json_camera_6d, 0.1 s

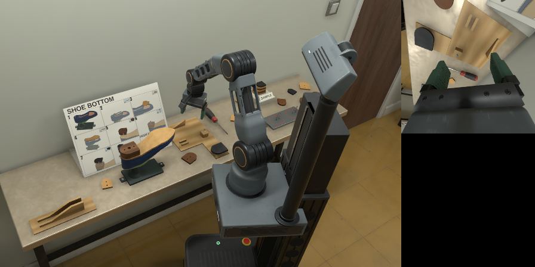R -34 -95 1796, -9 76 64, -94 -28 20, 83. Base. Camera 1293, 7 -74 -67
{"arm": {"position": [-0.034, -0.095, 1.796], "rotation": [-0.338, 0.581, -0.740, -0.937, -0.284, 0.205], "gripper": 0.083}, "base": [0.000, 0.000, 0.000]}

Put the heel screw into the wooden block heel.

{"arm": {"position": [0.011, -0.085, 1.836], "rotation": [-0.437, 0.570, -0.696, -0.896, -0.342, 0.282], "gripper": 0.083}, "base": [0.000, 0.000, 0.001]}
